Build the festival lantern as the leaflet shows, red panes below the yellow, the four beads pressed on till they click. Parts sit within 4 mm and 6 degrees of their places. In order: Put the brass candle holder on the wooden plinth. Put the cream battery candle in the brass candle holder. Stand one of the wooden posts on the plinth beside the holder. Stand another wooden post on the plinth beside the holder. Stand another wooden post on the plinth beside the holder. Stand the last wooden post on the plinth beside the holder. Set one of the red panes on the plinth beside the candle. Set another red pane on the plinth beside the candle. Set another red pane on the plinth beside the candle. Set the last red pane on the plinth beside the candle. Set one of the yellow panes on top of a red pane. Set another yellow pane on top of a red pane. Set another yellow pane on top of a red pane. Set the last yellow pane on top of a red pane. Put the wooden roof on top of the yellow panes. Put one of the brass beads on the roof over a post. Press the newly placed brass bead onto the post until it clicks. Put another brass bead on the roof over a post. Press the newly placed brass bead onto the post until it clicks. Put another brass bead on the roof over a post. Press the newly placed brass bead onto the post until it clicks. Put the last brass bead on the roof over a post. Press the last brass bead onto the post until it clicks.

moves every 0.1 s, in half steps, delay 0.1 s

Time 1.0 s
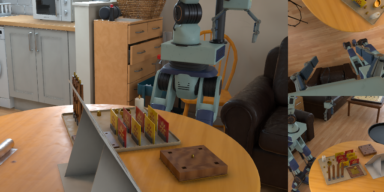C517 R590553615499600501409499542138e565447690

hold
B500501499
B502504497
B504508493
B506513489
B507517486
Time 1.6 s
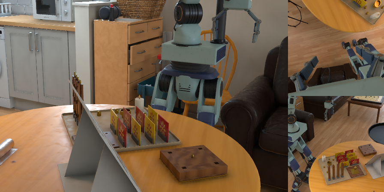C517 R590553613499600501410499544138e566447687

B509520483
B511523480
B513526477
B514529475
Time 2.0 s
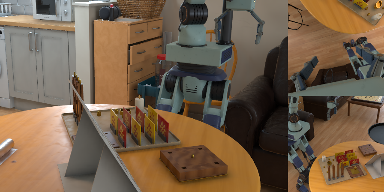C517 R591553603499600501413499548138e572447678

B515532472
B516534471
B517535469
B518537468
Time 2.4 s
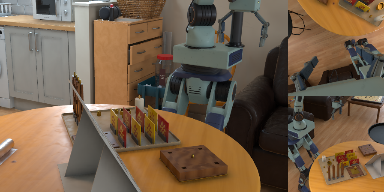C517 R591553589499600501417499556138e578447665

B519538467
B519538467
B518538467
B517537468
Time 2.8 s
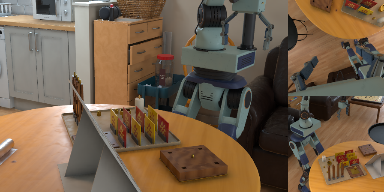C517 R590553572500600501423499564138e585447649

B517536469
B517534470
B516532472
B515531473
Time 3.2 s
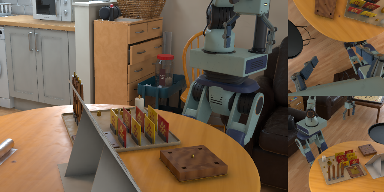C517 R587553557500600501429499571138e589447634

B513528476
B512525478
B510522481
B509519484
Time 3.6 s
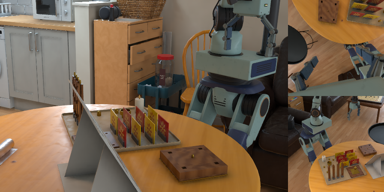C517 R584553545500600501434499576138e591447623

B507514488
B505511491
B502507494
hold
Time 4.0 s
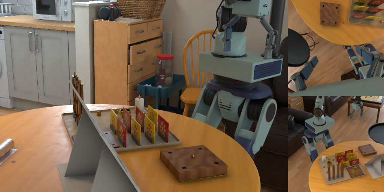C517 R582553540500600502437499578138e592447618

hold
hold
hold
hold
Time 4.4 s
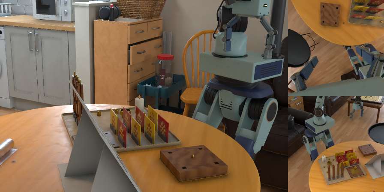C517 R582553540500600501437499578138e592447618

R481508515500494500460
R460518531500486500460
R439528545500480500460
R426534557500476500460
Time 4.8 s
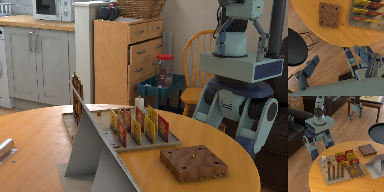C517 R575556545500600501430499572118e591446621

R419538562500472500460
R417538561500472500462
R416542563500472500500
R419542562499472502500
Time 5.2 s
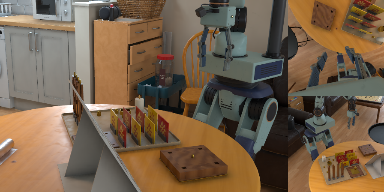C517 R557565559501600501417500556066e588446624

R419540562501472503500
R419540562501472503500
R417542561502472501500
R420542560502472501500
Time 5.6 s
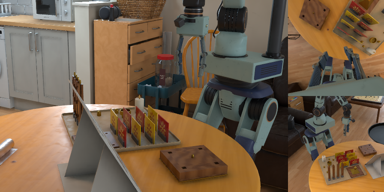C517 R540574572501600501407500537066e583447622

R419544562501472503500
R422544561499474502500
R421544563499472502500
R420546560501472503500
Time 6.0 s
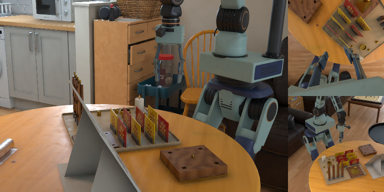C517 R523584585501600500401501517066e572450617

R420548560501472503500
R423548559501472503500
R424550560502472501500e430532491
R424552558502472501500e425536498
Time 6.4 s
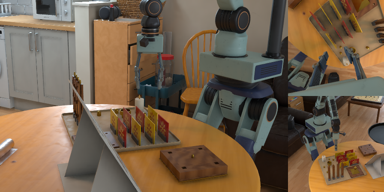C517 R506594598501600500400501496066e557456615

R424556558499472502500e422540507
R430560554499472502500e423542515
R441564546501474503500
R451564538501476503500
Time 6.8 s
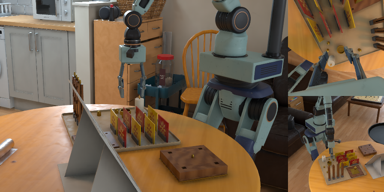C517 R491607610501600500403501476066e540466617

R471552521499484502500
R489536508
R499518502501498503500
hold
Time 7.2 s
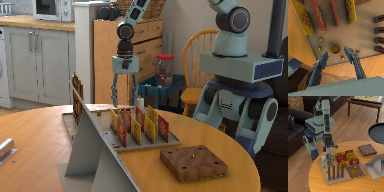C517 R487616613501600500405501468066e532472619

hold
hold
R502514496
R504530493
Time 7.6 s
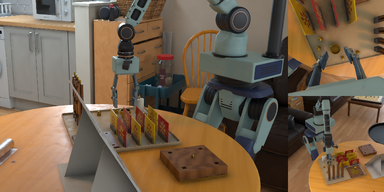C517 R487617613500600500405500468066e532472619

R503536495
R501530498
R500518500
hold
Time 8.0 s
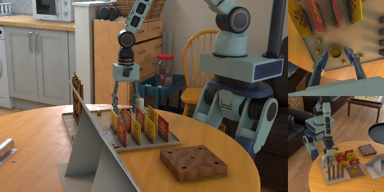C517 R487623612500600501405500468066e529476618

hold
R500500500500500500460
R500500500500500500460
R500500500500500500460
R500500500500500500460
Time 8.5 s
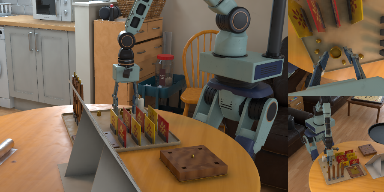C517 R487623612500600500405500468052e529476618

R500500500500500500460
R500500500500500500490
R500500500500500500490
R500500500500500500490
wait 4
R500482500
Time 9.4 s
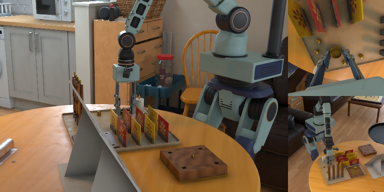C517 R487623612500600500405500468045e529476618

R500460500
R504440493
R509428482
R518422464
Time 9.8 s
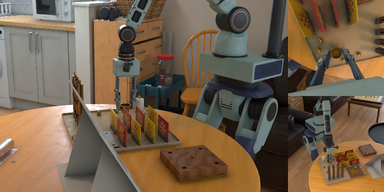C517 R488614611500600500405500468045e536469618

R527424447
R535432431
R543446421e557474471
R546460414e550482467
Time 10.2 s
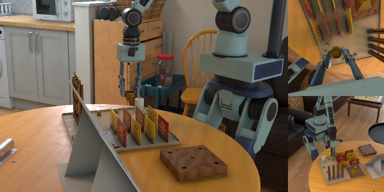C517 R494598598500600501405500468045e549460614

R548470410
R547476407
R550482406
R550490406
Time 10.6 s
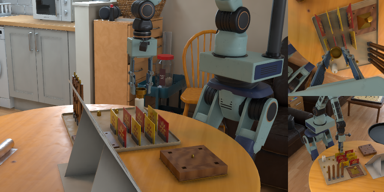C517 R505592579500600501405500468045e558458607

R547494407
R551498405
R550500406
R551504405
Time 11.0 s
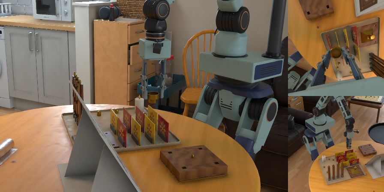C517 R515591559500600502405500468045e563461599

R550508406
R549512404e520526447
R548516406e521530446
R548522410
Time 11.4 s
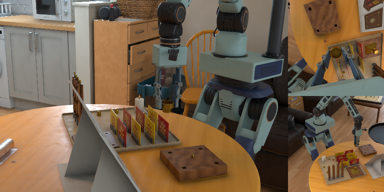C517 R526593538500600502405500468045e567466588

R548526410
R548532410
R546540414
R538548430
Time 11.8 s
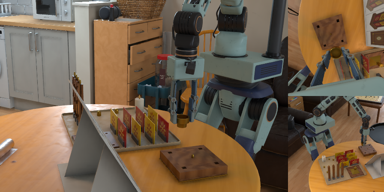C517 R536600519500600502405500468045e570476576

R530554446
R515546470
R506534488
R499516497
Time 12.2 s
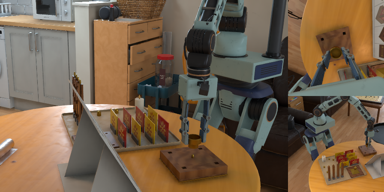C517 R541610509500600502405500468045e570485569

hold
R499500502
hold
hold
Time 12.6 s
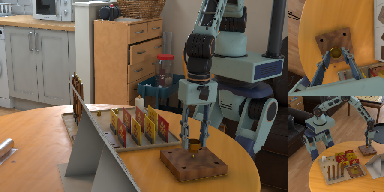C517 R541612509500600501405500468045e570485569

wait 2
R500508500
R500518500
R500524500
R498522499
